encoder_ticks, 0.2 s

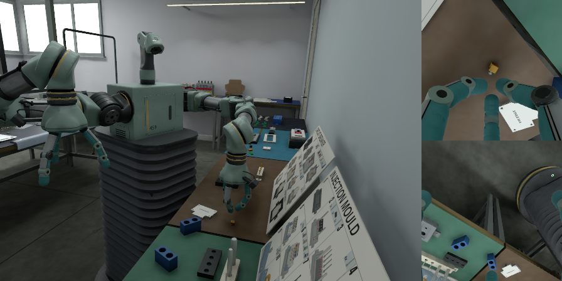R joints 155 86 -126 115 -136 150 30, 314 -479 240, 0 0 -100, -49 87 0, 142, tips 0 -82 147, 71 41 147, -71 41 147. L joints 92 -7 -99 59 -113 100 -47, 542 -97 61, -1 1 -100, 15 -99 -1, 13, tips 0 14 147, 12 -7 146, -13 -7 147. Torso joints 316. Base. Camera 958 -755 485, -59 76 -26, 78 62 4
3809,3021,611,3352,504,3757,2386,142,0,-82,147,71,41,147,-71,41,147,3100,1971,917,2724,758,3189,1514,13,0,14,147,12,-7,146,-13,-7,147,316,0,0,2048

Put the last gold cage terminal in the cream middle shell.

3809,3020,612,3353,505,3757,2388,142,0,-82,147,71,41,147,-71,41,147,3089,1956,916,2694,754,3177,1512,12,0,14,147,11,-7,146,-13,-8,147,316,0,0,2048
